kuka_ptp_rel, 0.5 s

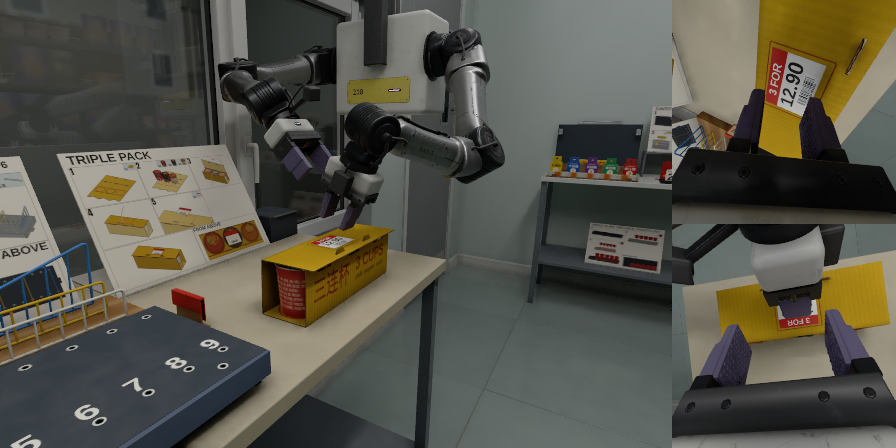R joints 79 7 -96 66 -67 44 -46, 591 133 238, -1 68 -73, 100 2 0, 72. L joints 40 21 -27 76 54 -96 24, 603 195 152, 2 -38 -92, -1 92 -39, 36. Torso joints 486. Base. Camera 1228 600 321, -81 -53 -24, -55 84 0

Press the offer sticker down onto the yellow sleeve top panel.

R: PTP_REL {A1 0.02, A2 0.12, A3 -0.03, A4 0.11, A5 -0.02, A6 0.02, A7 0.01}
L: PTP_REL {A1 0.00, A2 5.25, A3 8.83, A4 0.33, A5 11.64, A6 -4.63, A7 -4.43}
L: GRIP(60.5)
